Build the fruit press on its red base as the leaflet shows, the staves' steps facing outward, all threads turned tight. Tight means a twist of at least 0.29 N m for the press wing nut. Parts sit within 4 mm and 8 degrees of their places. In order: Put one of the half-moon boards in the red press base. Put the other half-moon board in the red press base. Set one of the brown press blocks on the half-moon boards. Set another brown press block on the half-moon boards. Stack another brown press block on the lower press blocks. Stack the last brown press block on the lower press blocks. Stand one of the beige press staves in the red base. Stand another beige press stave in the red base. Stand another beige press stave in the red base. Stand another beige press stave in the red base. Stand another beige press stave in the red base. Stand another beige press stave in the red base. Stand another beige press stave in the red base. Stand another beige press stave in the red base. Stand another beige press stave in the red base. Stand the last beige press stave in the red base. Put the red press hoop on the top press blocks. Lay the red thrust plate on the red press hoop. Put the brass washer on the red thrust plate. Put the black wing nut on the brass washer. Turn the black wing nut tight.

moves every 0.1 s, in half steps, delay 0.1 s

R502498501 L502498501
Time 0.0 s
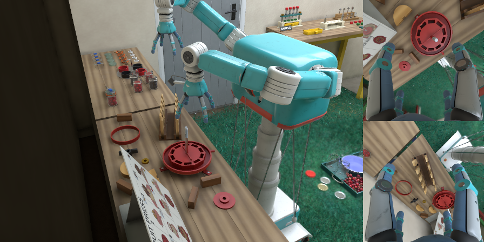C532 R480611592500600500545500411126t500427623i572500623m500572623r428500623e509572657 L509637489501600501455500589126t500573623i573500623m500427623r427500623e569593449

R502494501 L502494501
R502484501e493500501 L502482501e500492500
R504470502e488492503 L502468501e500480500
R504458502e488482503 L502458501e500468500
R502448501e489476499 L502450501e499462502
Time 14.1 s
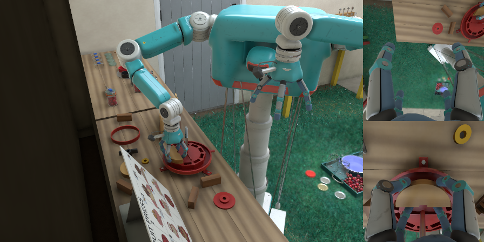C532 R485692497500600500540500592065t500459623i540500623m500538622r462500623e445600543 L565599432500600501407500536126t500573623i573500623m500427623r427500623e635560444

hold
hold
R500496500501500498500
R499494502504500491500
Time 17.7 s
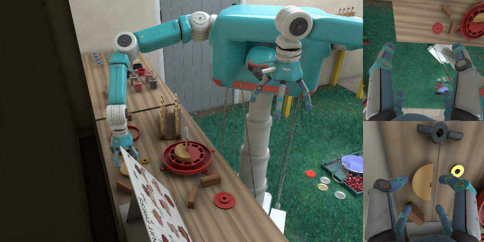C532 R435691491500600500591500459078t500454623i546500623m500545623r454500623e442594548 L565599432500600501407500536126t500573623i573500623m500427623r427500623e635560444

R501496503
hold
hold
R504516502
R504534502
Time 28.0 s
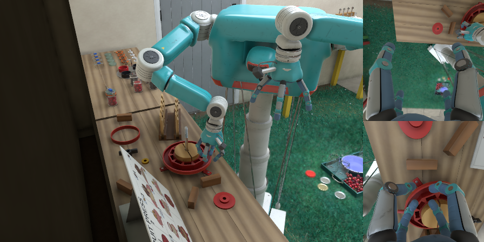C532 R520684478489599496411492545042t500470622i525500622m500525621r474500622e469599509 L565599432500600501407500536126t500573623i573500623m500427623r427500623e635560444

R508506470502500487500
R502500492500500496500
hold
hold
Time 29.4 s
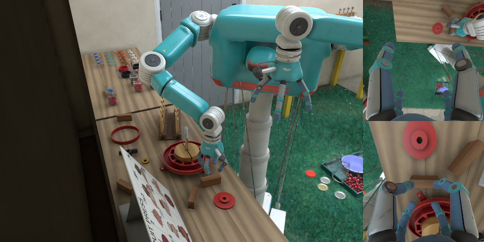C532 R521688470500600500411500545051t500468623i532500623m500533623r468500623e470602509 L565599432500600501407500536126t500573623i573500623m500427623r427500623e635560444

R498546499500502500500
R502538501
R501526503
R501512503
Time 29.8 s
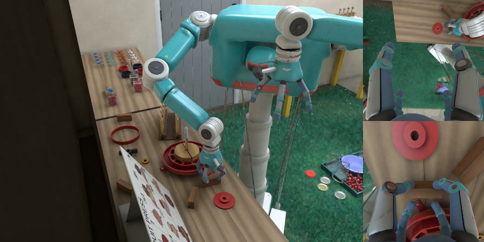C532 R521698470500600500411500546051t500468623i532500623m500533623r468500623e473608510 L565599432500600501407500536126t500573623i573500623m500427623r427500623e635560444

hold
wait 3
R500496500
hold
R500496500
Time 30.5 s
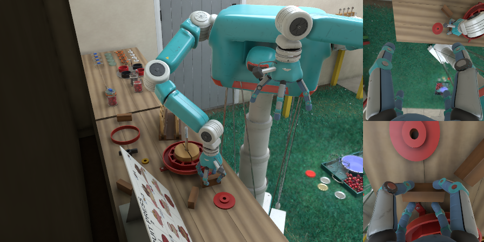C532 R521700470500600500411500546051t500468623i532500623m500533623r468500623e474610510 L565599432500600501407500536126t500573623i573500623m500427623r427500623e635560444

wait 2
Rt500508500i492500500m500491500r509500500
Rt500512500i489500500m500487500r512500500
Rt500512500i489500500m500487500r512500500
Rt500510500i489500500r508500500
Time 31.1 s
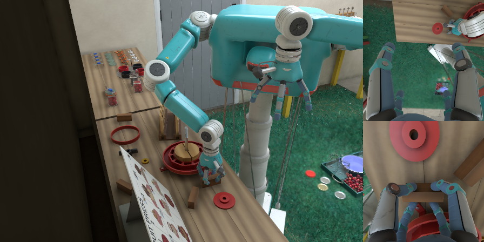C532 R521700469500600500411500546040t500474623i527500623m500527624r473500623e474609510 L565599432500600501407500536126t500573623i573500623m500427623r427500623e635560444

Rt500503498i495500498m500494497r507500497
Rt500508495i488500494m500486493r515500493
Rt500512492i483500490m500480488r521500488
Rm500481490r519500490
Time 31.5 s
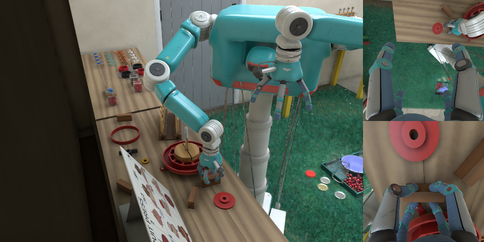C532 R520700469500600500411500546032t500477623i523500623m500523623r477500623e474609510 L565599432500600501407500536126t500573623i573500623m500427623r427500623e635560444

R502484501i484500492m500483491r518500491
R501464503t500511495m500483492r517500492
R495440506502500501500
R487418518505498503500
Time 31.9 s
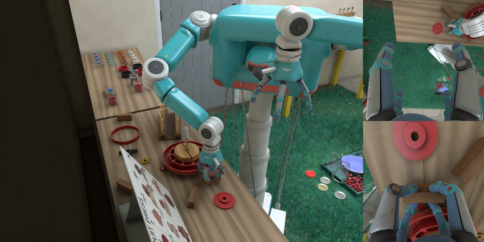C532 R520695470500600500411500546031t500477622i523500622m500522622r477500623e472608509 L565599432500600501407500536126t500573623i573500623m500427623r427500623e635560444

R472418535511498505500
R455434556519496507500
R445456569524496509500
R438472574526496510500e466466524
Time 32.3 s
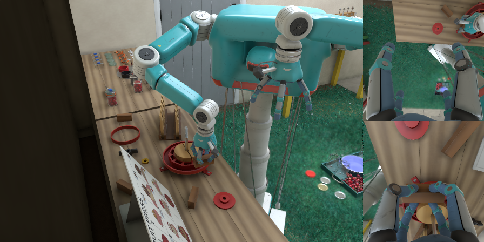C532 R515681477497600508411493544031t500477622i523500622m500522622r477500623e465597512 L565599432500600501407500536126t500573623i573500623m500427623r427500623e635560444

R446486567522496509500
R460490550517496506500
R476494531511498505500
hold
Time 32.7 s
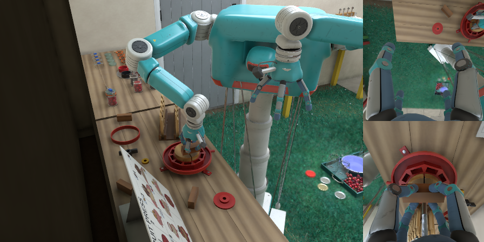C532 R503678491491597524410481540031t500477622i523500622m500522622r477500623e458591517 L565599432500600501407500536126t500573623i573500623m500427623r427500623e635560444

hold
hold
hold
R497506510501500498500
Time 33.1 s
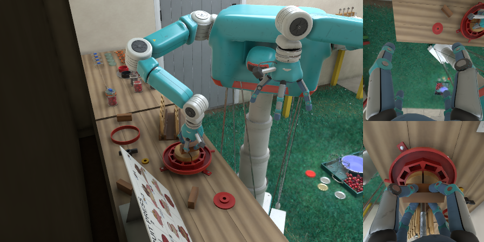C532 R502677492489596526410479539031t500477622i523500622m500522622r477500623e458591517 L565599432500600501407500536126t500573623i573500623m500427623r427500623e635560444

R495514515503500499500
R496518513
R498516508
hold
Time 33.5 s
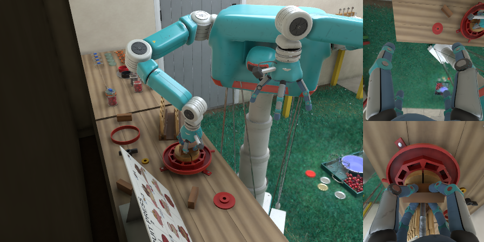C532 R501681494490596527410479539031t500477622i523500622m500522622r477500623e458593518 L564599432500600501407500536126t500573623i573500623m500427623r427500623e635560444

Ri484499493r517499491
Ri484499493r517499491
Ri484499493r517499491
R502498501t500508497i488499495m500487495r513499495
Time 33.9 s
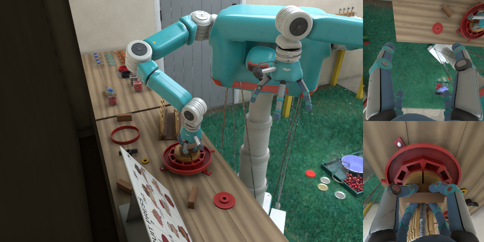C532 R501682495489596527410479539031t500478622i523500622m500522622r477500622e458594518 L565599432500600501407500536126t500573623i573500623m500427623r427500623e635560444

Rt500503499i496500499m500496499r505500499
Rt500499500i501500500m500501500r499500500
Rt500498500i502500500m500502500r498500500
Rt500497500i503500500m500503500r497500500
Rt500496500i504500500m500504500r496500500
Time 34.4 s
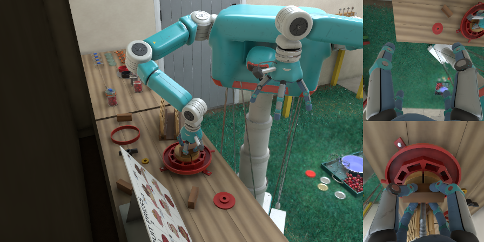C532 R501682495489596527410479539036t500475622i525500622m500525623r475500623e458594518 L565599432500600501407500536126t500573623i573500623m500427623r427500623e635560444

hold
hold
Rt500498500i502500500m500503500r498500500
Rr498500500
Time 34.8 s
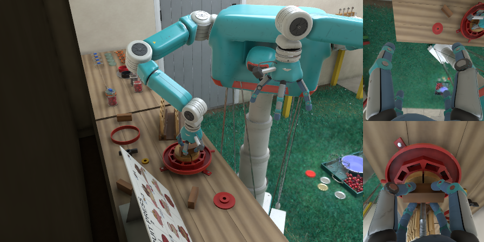C532 R501682495489596527410479539042t500472622i528500622m500528623r472500623e458594518 L565599432500600501407500536126t500573623i573500623m500427623r427500623e635560444

R501496503
R501486503t500499500
R499474502i501500500
R500458500
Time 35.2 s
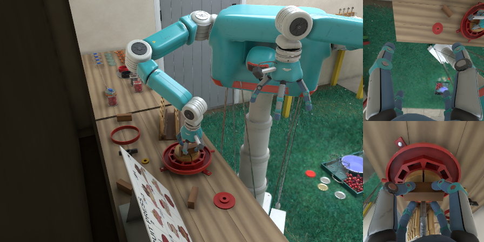C532 R501680495490596527410479539046t500470622i529500622m500530623r470500623e458593518 L565599432500600501407500536126t500573623i573500623m500427623r427500623e635560444

R501442503t500499501i501500501
R501414503
R499392502r499500500
R490384497498496499500
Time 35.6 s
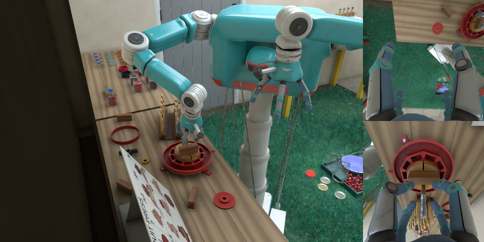C532 R501668495490596527410479539047t500469623i531500623m500530623r470500623e455586520 L565599432500600501407500536126t500573623i573500623m500427623r427500623e635560444

R478392491497492496500
R450416478492486494500
R423440465485480490500
R405468457479474488500e465478568
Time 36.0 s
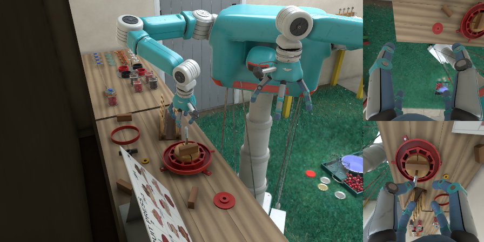C532 R493645491491597521407485533047t500469623i531500623m500530623r469500623e451572527 L565599432500600501407500536126t500573623i573500623m500427623r427500623e635560444

R397488450477470489500e469488565
R394496449476468491500e476500555
R394498449475470492500e481504549
R394498449473470491500
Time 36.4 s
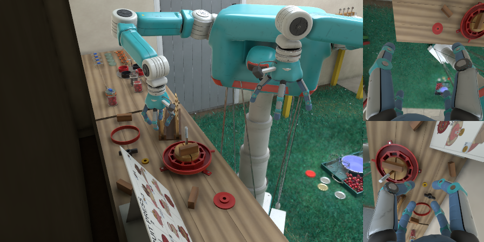C532 R471642480497600502401496513047t500469623i531500623m500530623r469500623e444569540 L565599432500600501407500536126t500573623i573500623m500427623r427500623e635559444

R396500450474468494500
R399514451473470496500
R408534456477472498500
R430562466480478499500
